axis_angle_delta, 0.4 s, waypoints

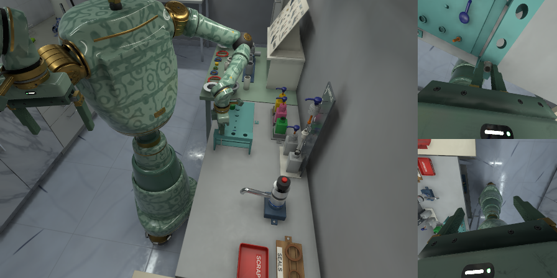R 279 -361 522, 0 0 -100, -72 -69 -1, 110. L 323 189 121, 1 1 -100, 71 -70 0, 17. Base. Camera 782 -453 880, -44 53 -72, 78 63 -1

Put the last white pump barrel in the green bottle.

right position: 0.0 0.0 0.0
left position: 0.6 0.6 13.8; rotation: -0.08 -0.86 -0.50 0.1; gripper: 1.0
